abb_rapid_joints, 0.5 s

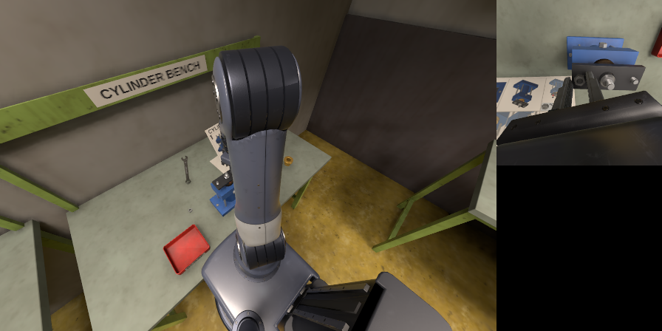R joints 27 19 111 0 51 -46, 351 -152 212, 0 0 -100, -31 95 0, 26. Torso joints 541. Base. Camera -4 102 780, 46 -42 -78, -68 -73 0
MoveAbsJ [27.5,18.5,110.7,-0.1,50.9,-45.6], vmax, fine, tool0;
g_MoveTo 25.9;
Set_torso [541.1];
Set_base [0.0,0.0,0.0];

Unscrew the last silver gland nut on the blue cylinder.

MoveAbsJ [27.4,18.6,110.7,0.0,51.0,20.5], vmax, fine, tool0;
